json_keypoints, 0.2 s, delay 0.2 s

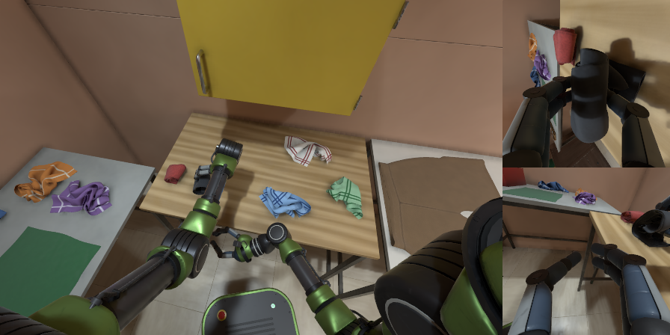R 367 79 800, 48 85 -21, 87 -42 26, 14, tips 0 -16 145, 12 15 147, -12 15 147. L 611 119 835, 17 77 -61, -14 -60 -79, 21, tips 0 20 146, 12 -18 146, -12 -18 146. Base. Head -9 54. Camera 105 -12 1595, 57 -9 -81, -15 -99 0
{"right": {"points": [309.5, -23.1, 825.3, 352.0, 86.6, 795.8, 381.3, 72.3, 804.5], "thumb": [0.0, -15.8, 145.4], "index": [11.5, 15.1, 146.7], "middle": [-11.5, 15.1, 146.8]}, "left": {"points": [590.5, 26.1, 908.6, 608.5, 106.5, 819.0, 614.2, 130.8, 851.1], "thumb": [0.0, 19.7, 145.7], "index": [11.5, -18.1, 146.4], "middle": [-11.5, -18.1, 146.0]}, "base": [0.0, 0.0, 0.000], "head": [-0.152, 0.951]}

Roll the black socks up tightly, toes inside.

{"right": {"points": [309.6, -23.0, 825.2, 352.1, 86.6, 795.8, 381.5, 72.3, 804.4], "thumb": [0.0, -16.6, 146.0], "index": [11.5, 15.2, 146.8], "middle": [-11.5, 14.6, 146.9]}, "left": {"points": [595.4, 51.1, 897.7, 615.4, 131.7, 808.9, 621.3, 154.5, 839.3], "thumb": [0.0, 17.8, 145.1], "index": [11.5, -18.1, 145.4], "middle": [-11.5, -18.1, 146.4]}, "base": [0.2, 0.0, 0.000], "head": [-0.152, 0.949]}
